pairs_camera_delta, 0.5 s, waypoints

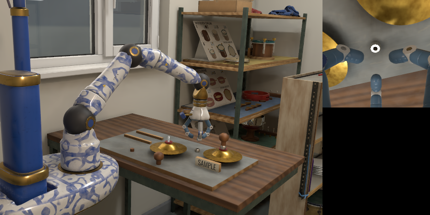R 161 138 1609, -4 98 21, -4 -21 98, 42, tips 0 -29 133, 25 14 133, -25 14 133. Base. Camera 1433, 3 -97 -23

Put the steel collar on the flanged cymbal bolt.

position x=+0 y=+55 z=+13 rotation rx=+1.0 ry=+0.1 rz=-0.7 grip=-1 thumb thumb_x=+0 thumb_y=+0 thumb_z=+0 index index_x=+0 index_y=+0 index_z=+0 middle middle_x=+0 middle_y=+0 middle_z=+0
